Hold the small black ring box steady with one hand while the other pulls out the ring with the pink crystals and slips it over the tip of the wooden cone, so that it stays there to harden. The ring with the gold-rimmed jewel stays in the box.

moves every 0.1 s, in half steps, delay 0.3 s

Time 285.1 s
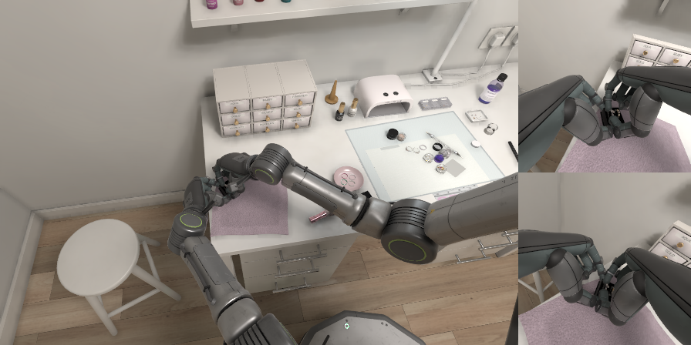C556 R474698368478597488441496580004t521540627i523571630m508552576r488549569l474548562e578651313 L472697366554571546564501423020t516470648i517418649m508446574r488449567l474450560e502632254

R501486496
R501484496i503478486r499502499
R501482496t502518490i502481488l500501499
R500482498t502517491
R500480498t503519489i503479487
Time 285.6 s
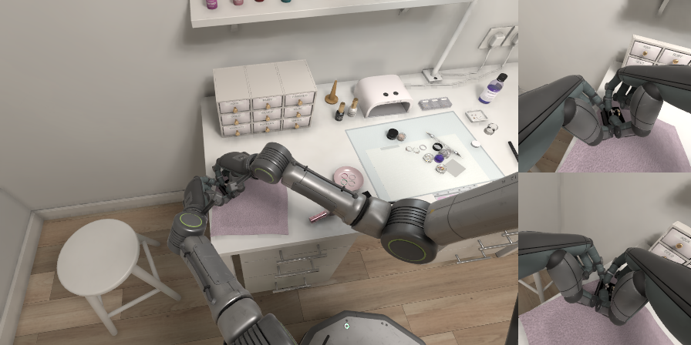C556 R474697368478597488441496580004t521541628i523572631m508553574r488550567l474549561e578651313 L472697366554571546564501423020t517470648i517418649m508446574r488449567l474450560e502632254

R498478498t503521488i502478485
R498478498t504521487
R500476498
R502478498t503518489i504481488
R502476498t501513493i502486492m500501498r500501498l500500499
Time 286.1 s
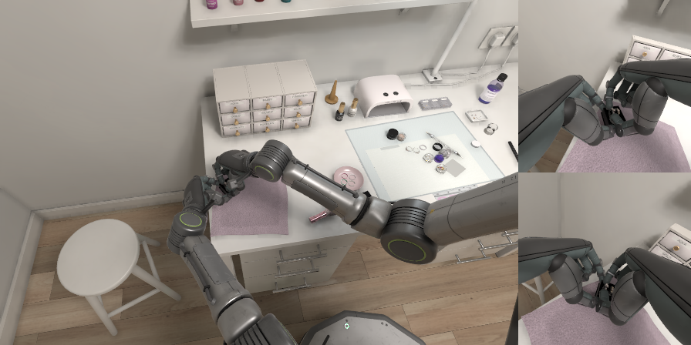C556 R474693368478597488441496580004t521540628i522571630m508553574r488552566l473550560e578651313 L472697366554571546564501423020t518470648i517418649m508446574r488449567l474450560e502632254

R500472498t500509495i502490494
R500472498m500500499r500500499
Rm500500501r500500501l501500501
hold
hold
